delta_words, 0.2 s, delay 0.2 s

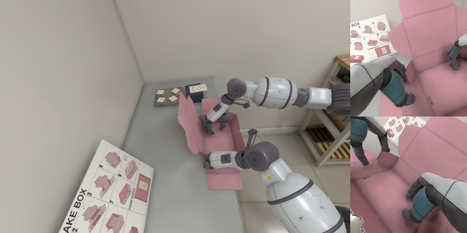R 107 726 600, 1 100 -5, -96 0 -28, 35, tips 23 29 153, 30 83 154, 6 86 153. L 83 713 388, 0 95 31, 100 3 -7, 46, tips 21 -25 154, 30 -92 155, 6 -91 155. Base. Camera 1549, -12 69 71, 99 17 0

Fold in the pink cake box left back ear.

R down 16 near 1 tipleft 1 open 2t499501500i500504500m500501501 L left 13 up 21 away 23 tipaway 5 tipleft 2 close 1t501500500i501502499m500500500 B500500500
